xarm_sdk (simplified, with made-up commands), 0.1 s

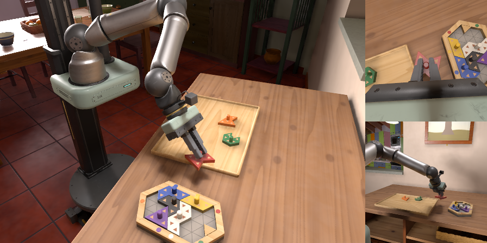R 678 -37 99, 65 5 -76, 7 -100 0, 12. Base. Camera 1028 -481 593, -56 60 -57, 73 68 0
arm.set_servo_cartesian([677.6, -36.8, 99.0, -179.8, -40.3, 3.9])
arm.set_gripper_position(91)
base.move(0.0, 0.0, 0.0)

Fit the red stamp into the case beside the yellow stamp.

arm.set_servo_cartesian([702.9, -62.8, 99.3, -180.1, -40.4, -5.0])
arm.set_gripper_position(0)
base.move(0.0, 0.1, 0.0)
